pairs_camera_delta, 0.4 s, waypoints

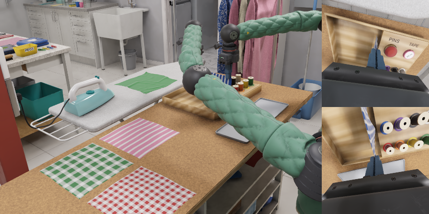R 330 -152 1601, 5 90 42, 68 -34 64, 2. L 176 -206 1737, 6 91 42, 68 -34 65, 2. Base. Camera 706, -5 -91 -42

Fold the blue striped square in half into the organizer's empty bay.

R: position x=-2 y=+0 z=-1 rotation rx=-0.4 ry=-0.7 rz=-0.3 grip=+3 | L: position x=-2 y=+1 z=-3 grip=+3 | base forward=+0 left=+0 turn_left=+0.0
